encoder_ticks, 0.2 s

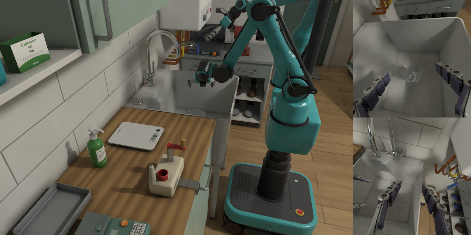R joints 22 -14 111 21 50 150, 505 -299 598, 69 1 -72, 1 -100 -1, 60. L joints -11 34 155 40 72 112, 506 -74 369, 19 -66 -73, -96 -29 1, 116. Torso joints 162. Camera 235 1313 1089, 24 -79 -56, -96 -28 -2
2304,1890,3315,2285,2619,3750,60,1921,2432,3814,2503,2863,3317,116,162

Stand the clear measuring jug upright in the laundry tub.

2303,1891,3315,2284,2619,3751,60,1927,2360,3786,2517,2848,3320,116,162
